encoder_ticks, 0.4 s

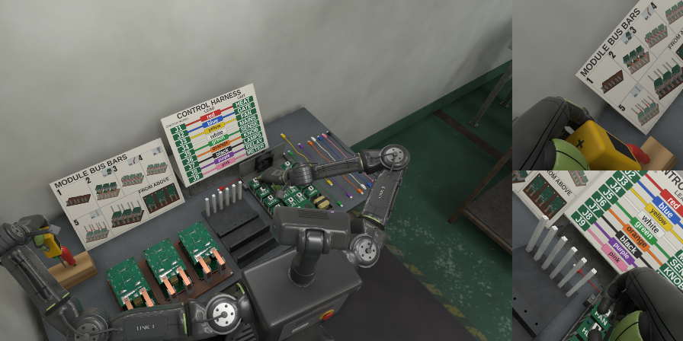R joints 121 52 -123 128 61 -47 64, 449 -134 172, 9 4 -100, 90 43 10, 9, tips 17 30 106, 18 64 108, 6 43 74, -10 40 66, -22 39 59. L joints 115 77 -82 58 95 -88 -27, 452 606 328, 0 -1 -100, -99 17 0, 36, tips 16 -21 125, 21 -72 126, 5 -70 125, -13 -64 122, -27 -66 109. Torso joints 402. Base. Camera -271 324 1339, 55 -31 -78, -43 -90 5
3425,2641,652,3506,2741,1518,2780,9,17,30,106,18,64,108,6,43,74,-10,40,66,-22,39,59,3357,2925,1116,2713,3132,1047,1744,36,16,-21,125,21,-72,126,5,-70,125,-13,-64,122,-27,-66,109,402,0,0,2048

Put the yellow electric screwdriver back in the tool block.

3426,2642,652,3507,2741,1518,2780,9,17,29,106,17,64,107,6,44,74,-10,40,66,-21,39,58,3326,2839,1116,2513,3052,1131,1776,21,19,-62,108,20,-45,116,5,-56,119,-13,-64,122,-28,-66,109,402,0,0,2048
